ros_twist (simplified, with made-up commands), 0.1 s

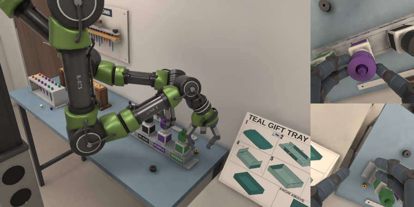R 414 -413 202, 0 0 -100, -58 82 0, 40, tips 0 -29 145, 12 28 147, -12 28 147. L 495 -181 151, 0 -1 -100, 41 91 -1, 36, tips 0 28 145, 12 -26 147, -12 -25 147. Base. Camera -260 -781 804, 65 57 -50, 67 -74 3

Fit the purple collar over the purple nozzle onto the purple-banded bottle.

right_twist: {linear: {x: 0.000, y: 0.000, z: 0.000}, angular: {x: 0.00, y: 0.00, z: 0.00}}
right_gripper: {position: 0.040}
right_thumb: {thumb_x: 0.000, thumb_y: 0.000, thumb_z: 0.000}
right_index: {index_x: 0.000, index_y: 0.000, index_z: 0.000}
right_middle: {middle_x: 0.000, middle_y: 0.000, middle_z: 0.000}
left_twist: {linear: {x: 0.010, y: 0.000, z: -0.039}, angular: {x: -0.07, y: -0.06, z: -0.09}}
left_gripper: {position: 0.022}
left_thumb: {thumb_x: 0.000, thumb_y: 0.000, thumb_z: 0.000}
left_index: {index_x: 0.000, index_y: 0.000, index_z: 0.000}
left_middle: {middle_x: 0.000, middle_y: 0.000, middle_z: 0.000}
cmd_vel: {linear: {x: 0.000, y: 0.000}, angular: {z: 0.00}}
